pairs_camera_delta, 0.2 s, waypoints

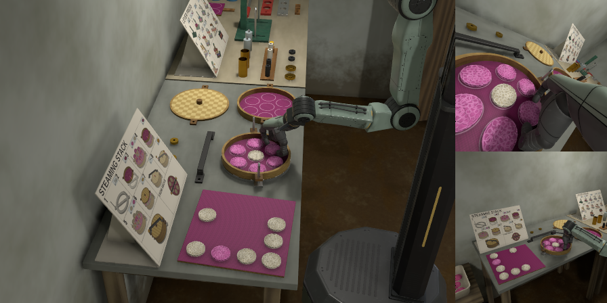R 164 -9 2003, 0 80 60, -52 -51 68, 33, tips 21 20 133, 21 92 134, 8 54 76, -13 51 68. Base. Camera 1214, 0 -80 -60

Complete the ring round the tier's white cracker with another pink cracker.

position x=+0 y=-2 z=-1 rotation rx=-0.1 ry=-0.1 rz=-0.1 grip=+1 thumb thumb_x=-3 thumb_y=-1 thumb_z=+3 index index_x=-1 index_y=+1 index_z=+3 middle middle_x=+0 middle_y=+0 middle_z=+0 ring ring_x=+0 ring_y=-1 ring_z=+0 | base forward=+0 left=+0 turn_left=-0.1
